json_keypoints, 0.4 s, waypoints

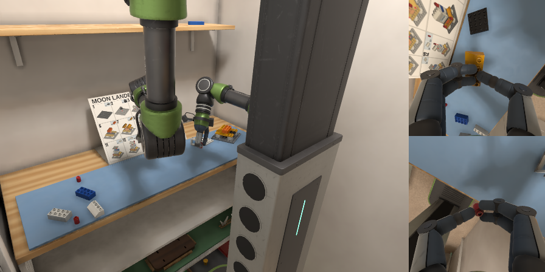R 326 -91 124, 7 -3 -100, 61 -79 7, 5, tips 0 -11 128, 12 11 130, -12 11 130. L 451 44 144, 37 -13 -92, -90 -30 -32, 0, tips 0 8 130, 12 -8 131, -12 -8 131. Base. Camera -394 500 626, 69 -58 -44, -64 -77 3
{"right": {"points": [317.5, -87.0, 243.2, 318.5, -80.8, 122.7, 333.9, -100.9, 124.4], "thumb": [0.0, -11.1, 128.3], "index": [11.5, 11.5, 130.3], "middle": [-11.5, 11.3, 129.9]}, "left": {"points": [406.1, 59.5, 253.9, 442.0, 41.1, 140.5, 460.0, 47.2, 147.0], "thumb": [0.0, 8.2, 129.8], "index": [11.5, -8.5, 130.5], "middle": [-11.5, -8.3, 130.5]}, "base": [0.0, 0.0, 0.000]}

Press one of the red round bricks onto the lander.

{"right": {"points": [263.2, -137.5, 243.6, 264.1, -129.5, 123.5, 261.3, -149.3, 123.8], "thumb": [0.0, -6.6, 126.1], "index": [11.5, 7.7, 128.0], "middle": [-11.5, 7.3, 127.8]}, "left": {"points": [426.3, 1.2, 252.7, 472.2, -27.1, 145.0, 487.1, -35.4, 155.5], "thumb": [0.0, 2.0, 125.6], "index": [11.5, -4.7, 128.3], "middle": [-11.5, -3.4, 127.7]}, "base": [0.0, 0.1, 0.000]}
